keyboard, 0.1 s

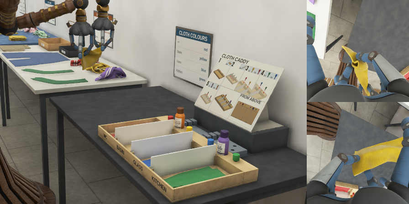R -389 419 2314, -1 100 6, 99 0 10, 0, tips 0 -3 174, 140 0 160, 0 16 178, -139 0 161. L -289 410 2472, 0 100 0, 99 0 11, 0, tips 0 4 175, 140 0 161, -1 -15 178, -139 0 161. Base. Camera 1521, 1 29 96, 100 -3 0

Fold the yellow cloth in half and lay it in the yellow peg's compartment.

R> a1 r1 k1 L> a1 f1
